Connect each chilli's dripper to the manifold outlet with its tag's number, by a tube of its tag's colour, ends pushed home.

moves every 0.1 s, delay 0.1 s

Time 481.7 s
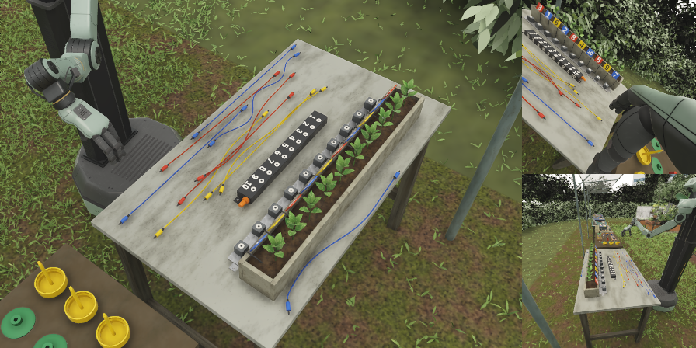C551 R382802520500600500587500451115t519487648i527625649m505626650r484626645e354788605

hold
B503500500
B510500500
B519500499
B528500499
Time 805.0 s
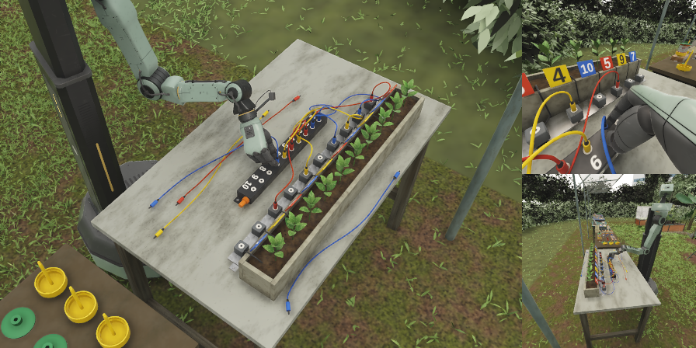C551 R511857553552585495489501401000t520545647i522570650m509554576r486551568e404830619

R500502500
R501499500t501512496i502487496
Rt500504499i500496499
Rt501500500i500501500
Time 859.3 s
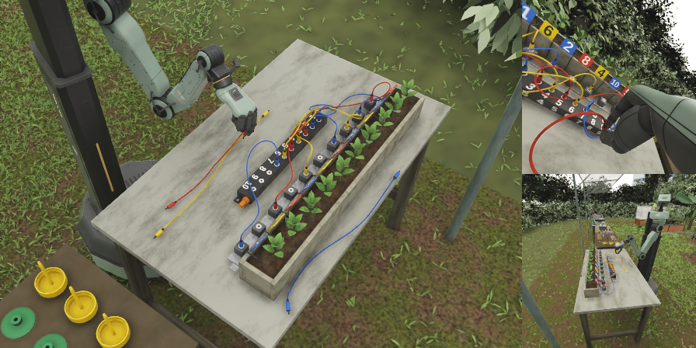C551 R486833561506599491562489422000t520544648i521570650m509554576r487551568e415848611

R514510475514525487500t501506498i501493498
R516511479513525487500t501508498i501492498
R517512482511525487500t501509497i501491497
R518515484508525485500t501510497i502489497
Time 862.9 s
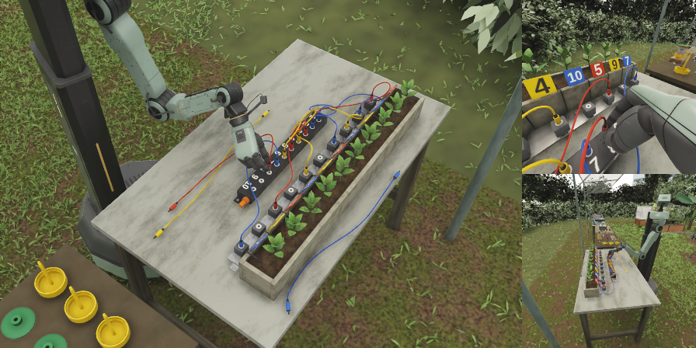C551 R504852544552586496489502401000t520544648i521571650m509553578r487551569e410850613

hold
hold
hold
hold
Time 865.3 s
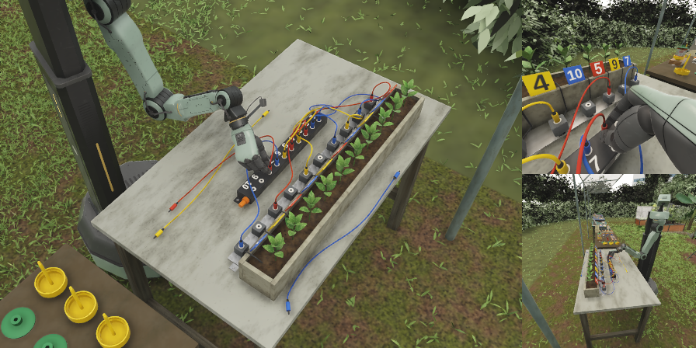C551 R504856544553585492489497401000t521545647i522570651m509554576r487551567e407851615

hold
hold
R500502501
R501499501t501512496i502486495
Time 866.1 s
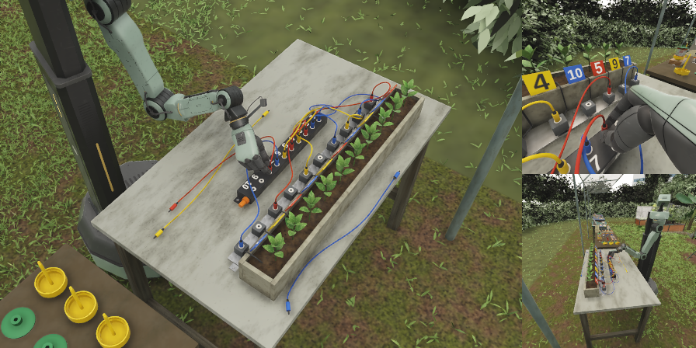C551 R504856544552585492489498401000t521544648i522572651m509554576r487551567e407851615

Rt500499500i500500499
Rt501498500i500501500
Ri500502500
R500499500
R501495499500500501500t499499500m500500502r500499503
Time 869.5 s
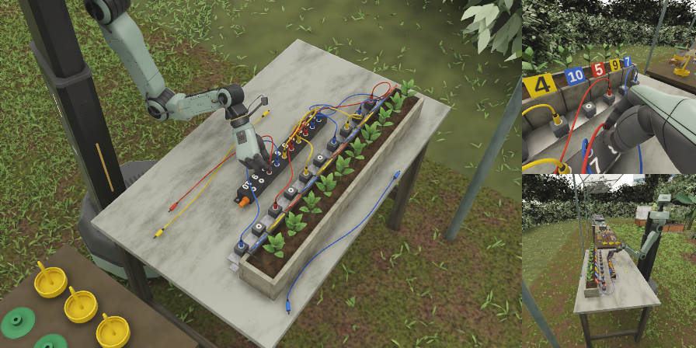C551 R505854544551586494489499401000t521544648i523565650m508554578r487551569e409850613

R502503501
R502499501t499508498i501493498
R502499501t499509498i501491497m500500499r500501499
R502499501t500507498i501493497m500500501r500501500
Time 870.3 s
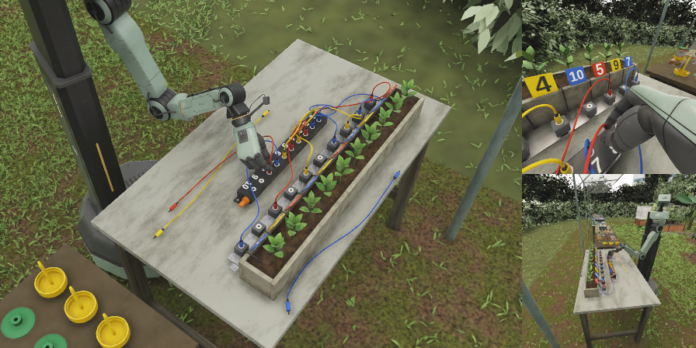C551 R505853544550586494489500401002t520541648i521571650m508553586r487549576e411849613

Ri499504500m500500503
R495496501i500503500m500499504
R485490504i500501500m500500503
R476482511m500500502
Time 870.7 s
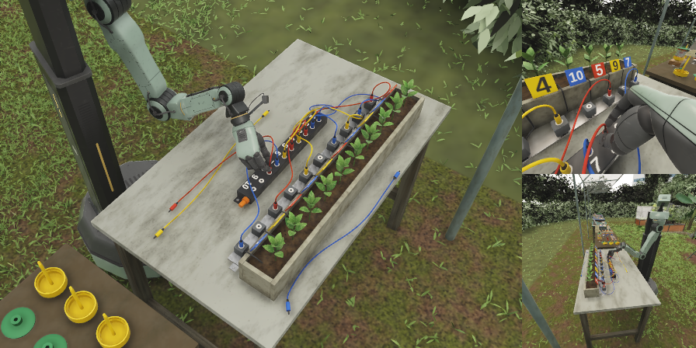C551 R501850545550586494489500401007t520538649i521575650m508552589r487548580e409850613

R472475519501500501500
R469474518500496507500
R466478511499488516500
R465486499497483522500
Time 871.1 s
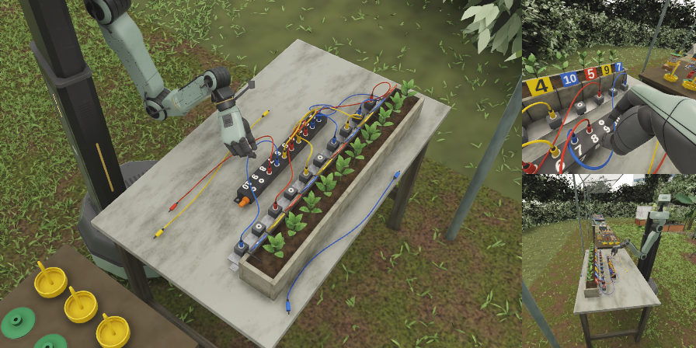C551 R488841552541591497497498400007t520538649i521575650m508552590r487548580e408851614

R464496488494482523500
R465503481492482524500
R467508478492483526500
R469510476492483528500
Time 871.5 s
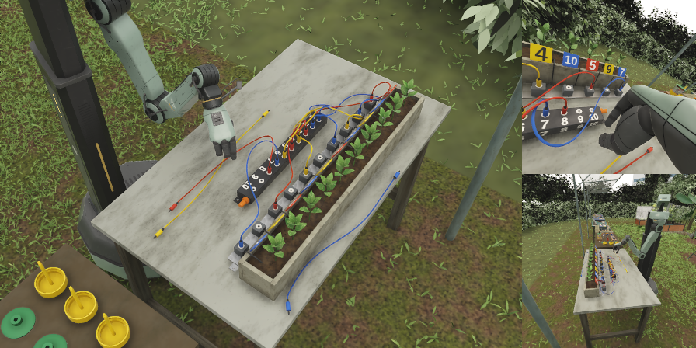C551 R469842543501600492530492405007t520538649i521575650m508552590r487548580e408850609

R470511476493484530500
R470511477492485529500
R469511478490484526500
R467512478487483524500
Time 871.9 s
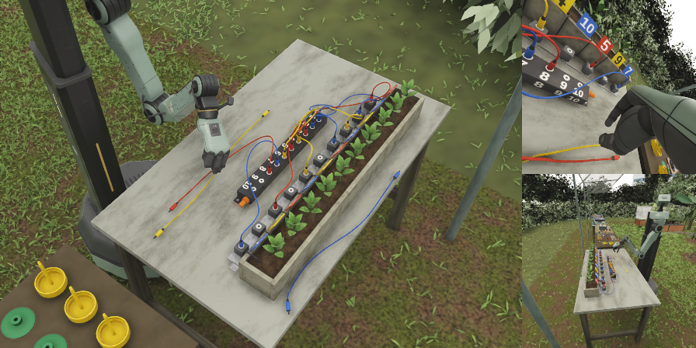C551 R454847531464590474554498416007t520538649i521575650m508552590r487548580e405850609

R466513479484483522500
R466514480482483520500
R466515481482483518500
R467516481482484516500
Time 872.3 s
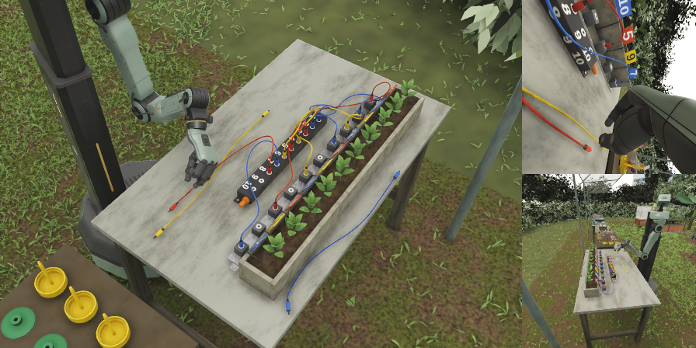C551 R440851522451569446573498431007t520538649i521575650m508552590r487548580e390856619

R468517482483485513500
R474519486487489509500
R484521491493495504500
R493517496
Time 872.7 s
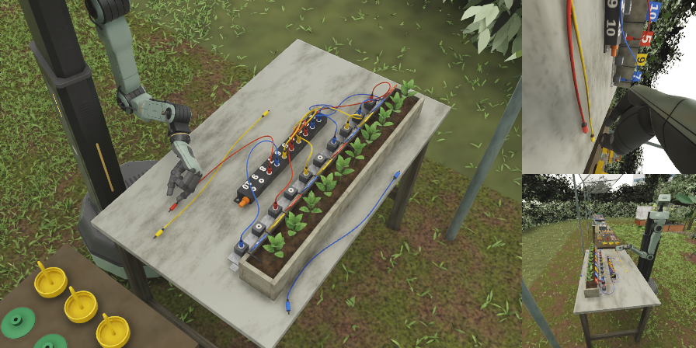C551 R429858515452550428583498444007t520538649i521575650m508552590r487548580e377857631

R498509498
hold
hold
hold
R500506501
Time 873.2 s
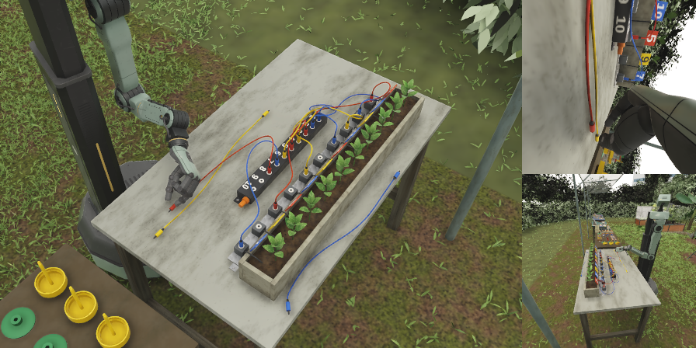C551 R428861514452550428583498444007t520538649i521575650m508552590r487548580e376857632

R501512500
R501515500
R500514500499499500500
R500512501
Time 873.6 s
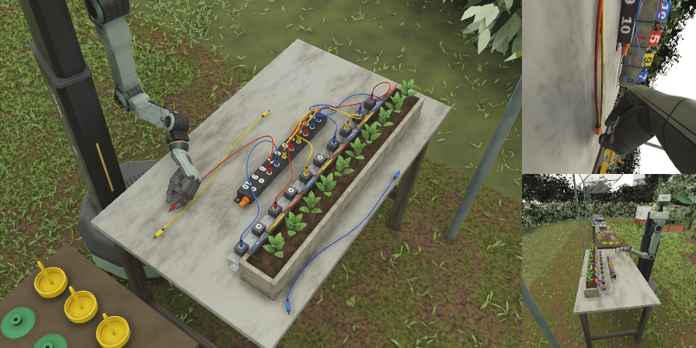C551 R429866514452550428583498444007t520538649i521575650m508552590r487548580e375857633

R500509501t500503499
R500506500t500501499i500499500
R500504500t501505499i500497499m500500499r500500499
Rt501508498i501494498m500500497r500500497
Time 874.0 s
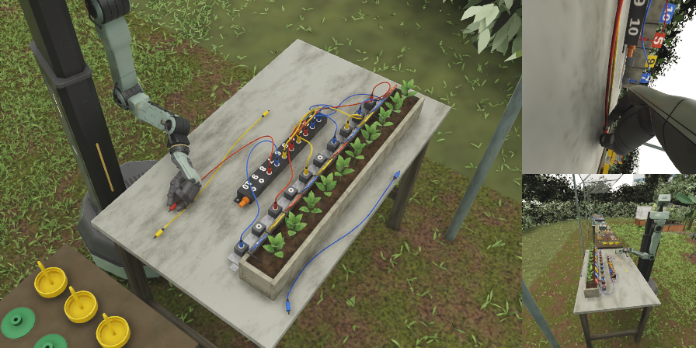C551 R429869514453549427583497445005t519539648i521574650m508552590r487548580e374857634

Rt501510498i501491498m500499496r500500496
R499504500m500500496
Ri501492498m500500496r500500497
Rt501505499i501491498m500500496r500500497
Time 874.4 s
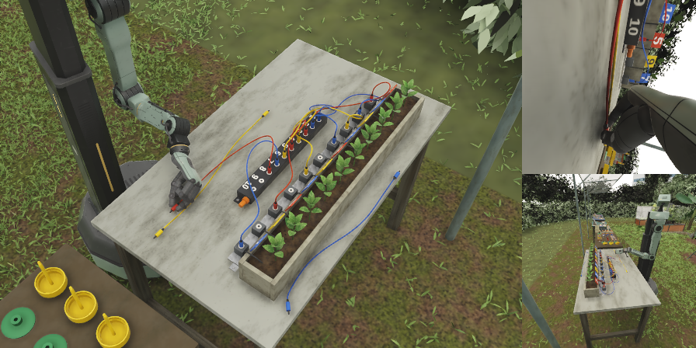C551 R429868514453549426583496445000t519545647i521573650m508552585r487548576e374857634

R499503500m500500496r500500497
R499501500m500500496r500501497
R499498500t501506498i502490497m500500496r500501497
R499494500t501507498m500500496r500501497
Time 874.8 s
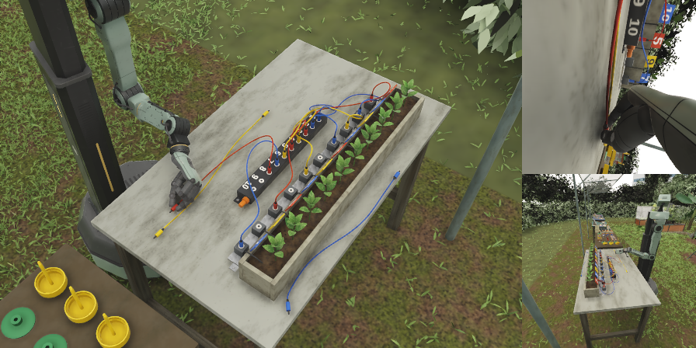C551 R429868514453549427583497445000t519545648i521572650m508552581r487549572e374857634

R499488500t501506499i501493498r500501497
R500485500t500503499i500496499m500501498
R500483500t501502499i500497499m500501500r500501500
R500484500m500501502r500500501
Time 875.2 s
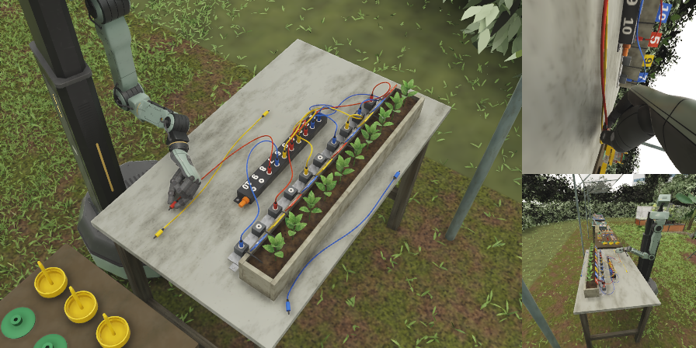C551 R428863514453550427583497445000t519544648i521572650m508553577r487550569e375857633

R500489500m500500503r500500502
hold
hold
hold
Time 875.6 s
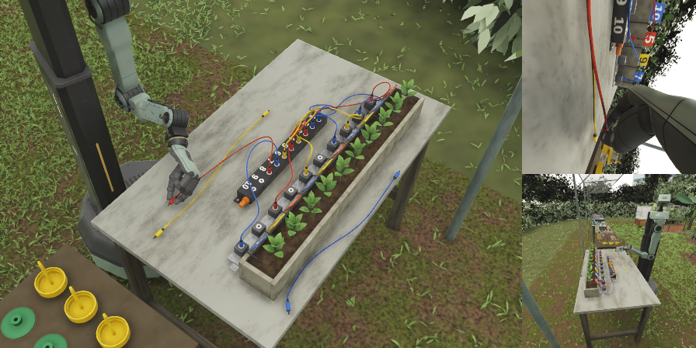C551 R429859514453550427583497445000t520544648i521571650m508553580r487550571e376857632

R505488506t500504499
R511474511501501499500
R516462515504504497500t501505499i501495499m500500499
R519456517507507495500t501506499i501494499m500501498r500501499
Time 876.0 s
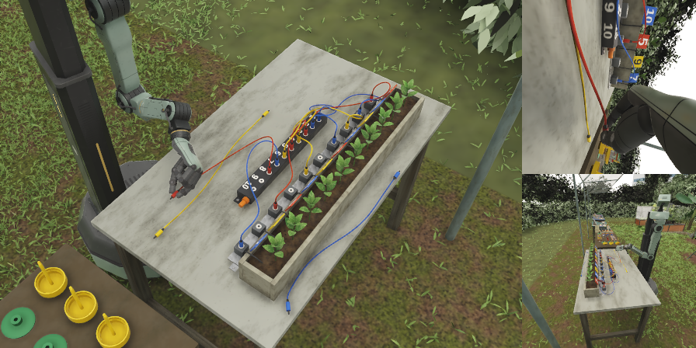C551 R433849519452552429582497443000t520546647i522569649m508553580r487550571e380857628

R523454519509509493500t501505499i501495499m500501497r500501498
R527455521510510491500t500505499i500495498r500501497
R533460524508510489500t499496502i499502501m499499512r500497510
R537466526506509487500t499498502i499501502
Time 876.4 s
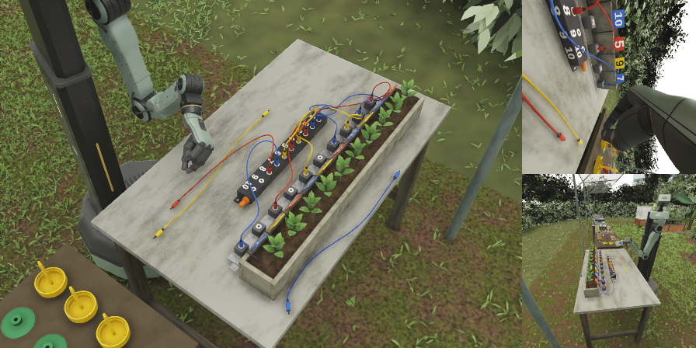C551 R445831529452567443573494432000t520549647i522566649m508553579r487550570e400853615

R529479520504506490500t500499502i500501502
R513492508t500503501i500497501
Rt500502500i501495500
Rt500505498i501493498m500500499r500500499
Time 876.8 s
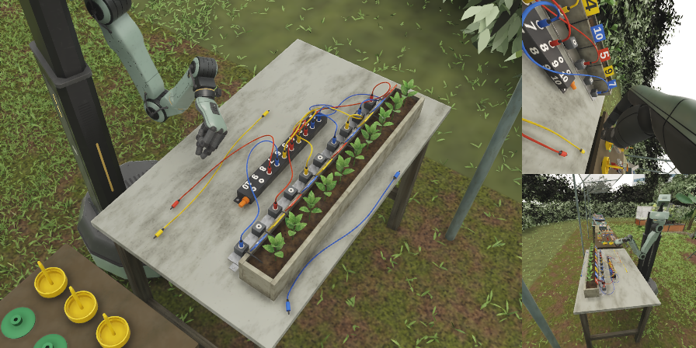C551 R452826534455573448568490428000t520549649i522566651m508553590r487548580e408850612

R495506497499499501500
R486519491496496505500t500499499i500501499
R478529485494494507500t500492500i499508500m500500501r500500501
R473534481494493508500t500489500i499510500
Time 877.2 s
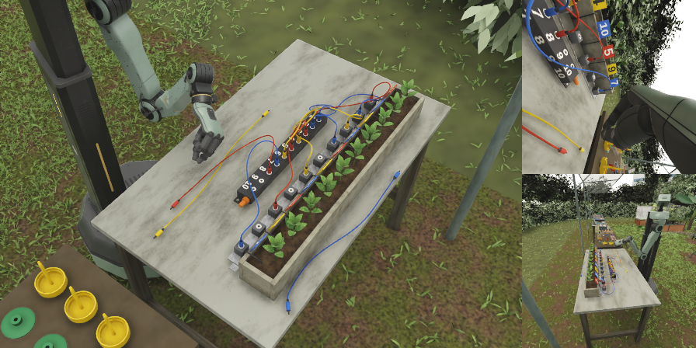C551 R447833530454567442572491432000t519547648i522566650m508553589r487548579e398854616

R472537480494492509500
R473538481493491510500
R474537483493492509500
R477535485494494507500
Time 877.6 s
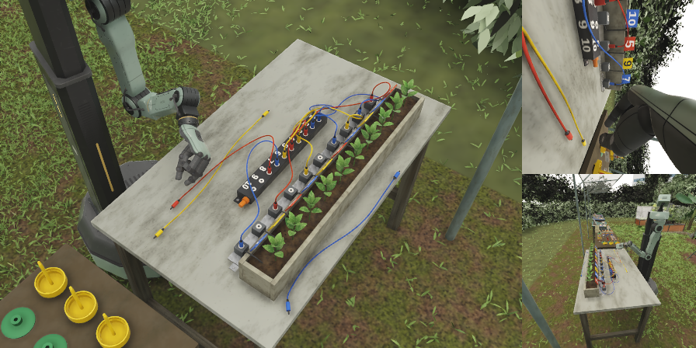C551 R435849521453555431581496441006t519538648i521574650m508553590r487548580e381857627

R483531488496496504500
R490528493498498502500
R496520497
R499509499
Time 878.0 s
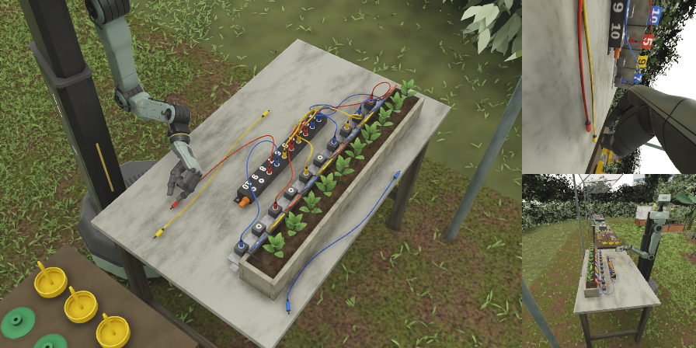C551 R430861517453550428583498444006t520538648i521574650m508553590r487548580e375857633

R500502500
hold
hold
R500506500
R500512501500499500500
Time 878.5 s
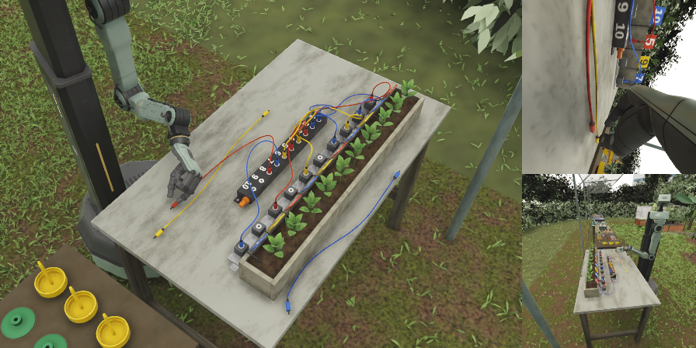C551 R430861517453550427583497444006t520538648i521574650m508553590r487548580e375857633

R500514501
R500514500499500501500
R500512500
R501510500t500501500i500499500
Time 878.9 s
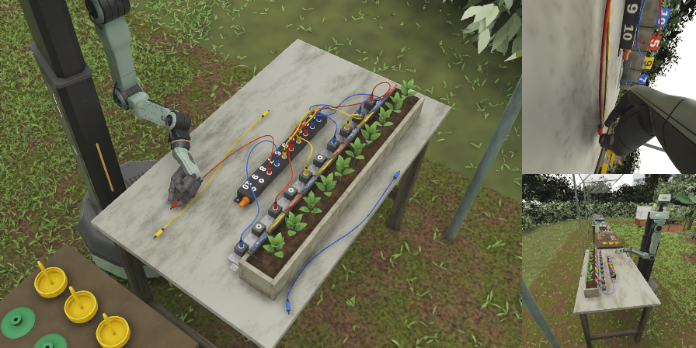C551 R430867517453549427583498445006t520538648i521574650m508553590r487548580e373857635

R500506500t500499500
Rt500504499i500496499m500500498r500500499
R500504500t501508499i501492498m500499496r500500496
R500504500t501510498i501490497
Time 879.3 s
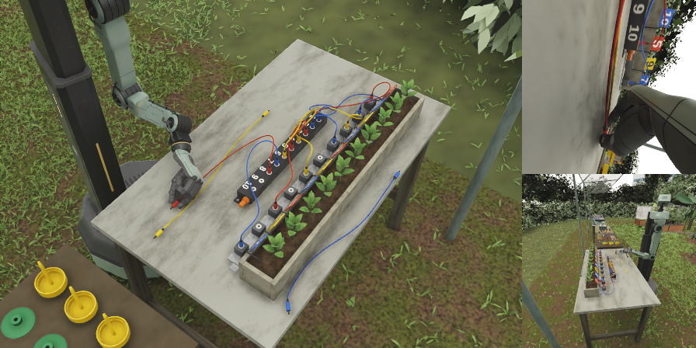C551 R430868517453549426583497445005t519539648i521573650m508553589r487548579e373857635

Rm500500496r500500496
Ri502490497m500500496r500500497
R499503501r500500497
R499501501m500500496r500500497
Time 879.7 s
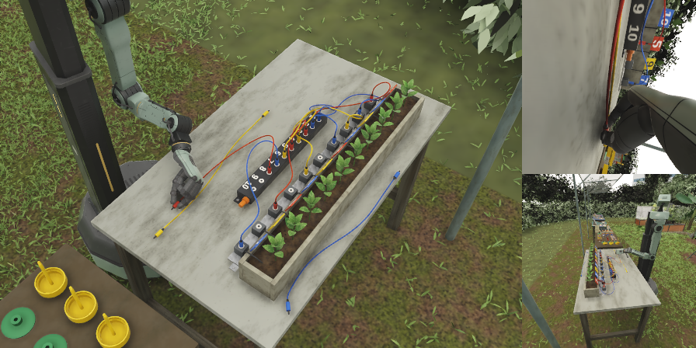C551 R430868517453548426583497445000t520544647i521572650m508553584r487548574e373857635

R499498501m500500496r500501497
R499494501501500500500t501505499r500501497
R500488500t501505499i501494499m500500496r500501497
R500485499t501502500i500498500
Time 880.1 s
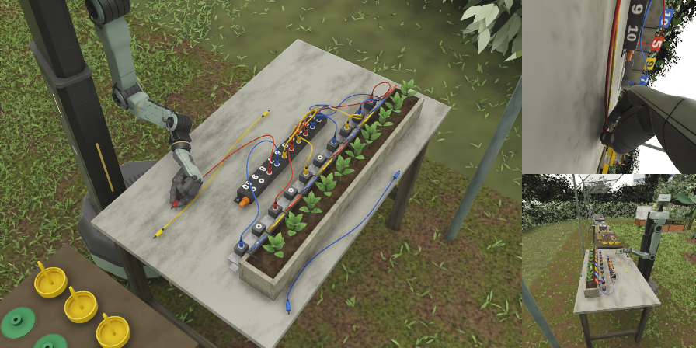C551 R430866517453549427583497445000t519543648i522570649m508553579r487549570e373857635

R500483500i500499500m500501499r500502499
R500483500m500500501r500501501
R500490500t500504499i500496499m500500502
Rm500500502r500500502
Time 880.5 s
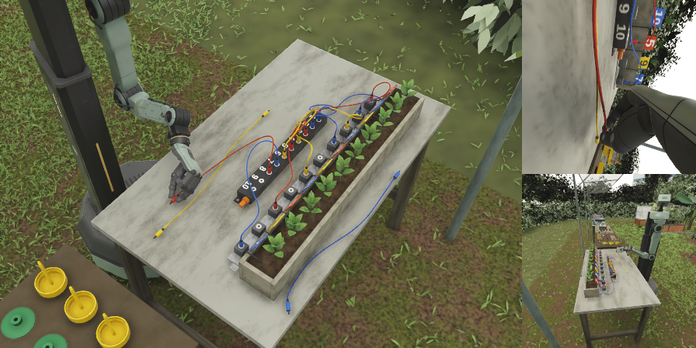C551 R430860517453549427583497445000t520542648i522571650m508553578r486551570e375857633

hold
hold
R505487505t501504499i501495499
R511474510t501505499
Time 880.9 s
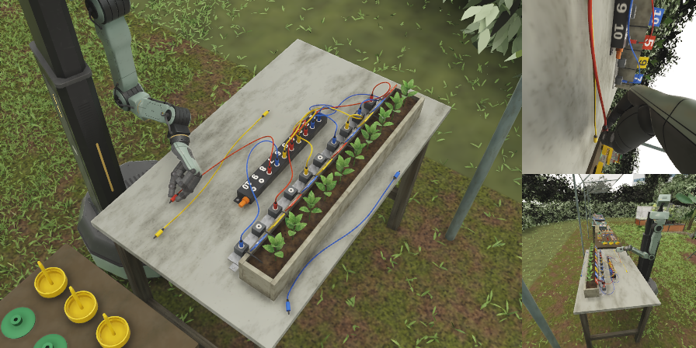C551 R430857518453549427583497445000t519543648i521570650m508553580r486551571e375857633

R516463513504503498500m500500499r500500499
R519457514508507495500t501507498i501493498m500500498r500500498
R525455516510510492500t501508498i501492497m500501497r500501497
R529457519510510491500t501509497i501491497
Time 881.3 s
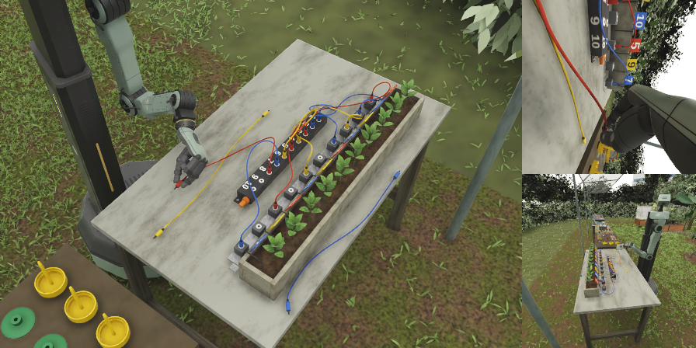C551 R437842524451557434580497439000t520543648i522570650m508553579r486551570e389856621

R534463522508509489500t501510497i501490497m500500498
R538470525506509487500t502512496i502489496r500500499
R542477526505508486500m500500499
R544483527505508486500i502488496
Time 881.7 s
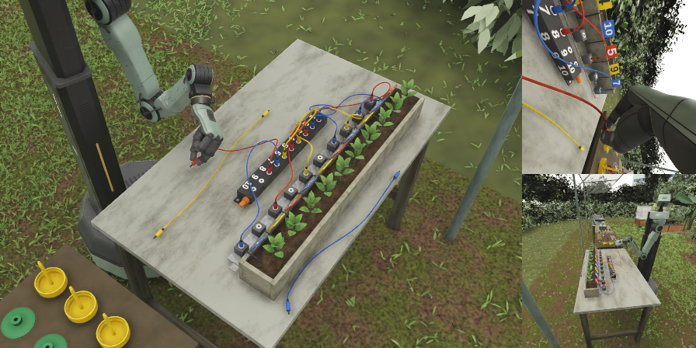C551 R456827536457573448569489428000t520544648i522569650m508554576r486551568e409850613

R544487527506507484500
R543487527506506483500
R543487526505506482500
R543488526505506480500
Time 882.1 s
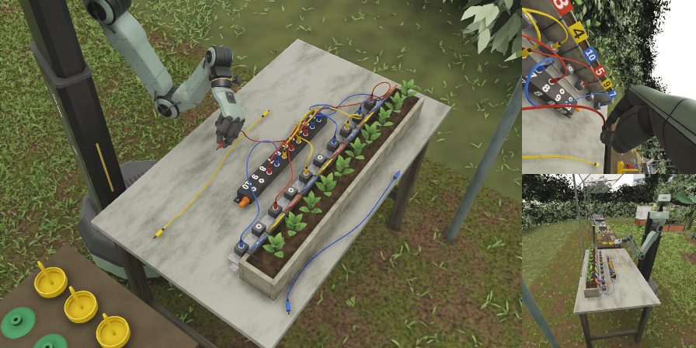C551 R476822548472586458556479420000t520544648i522570650m508554576r486551568e422844614

R542488527506505479500
R542488527507504479500
R541489527508505478500
R541489527509505478500
